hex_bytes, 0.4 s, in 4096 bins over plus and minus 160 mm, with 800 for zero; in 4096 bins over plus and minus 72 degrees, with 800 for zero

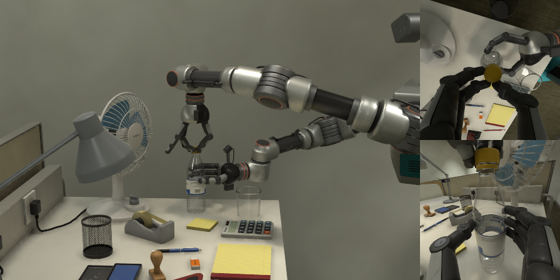R -44 557 1877, -89 -1 -45, -45 1 89, 50, tips 0 -34 144, 23 34 146, 0 34 146, -23 33 146. L -51 453 1860, -1 100 0, 100 1 10, 0, tips 0 13 142, 23 -17 145, 0 -6 142, -23 -88 141. Base. Camera 670, 0 22 97, 100 1 0

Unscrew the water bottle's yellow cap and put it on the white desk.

800800800800800800B7E8008008008008008008008008008008008007FD81E7F67F87FC6DCFF38007DD7F18007FA8178008427ED800800800800800800
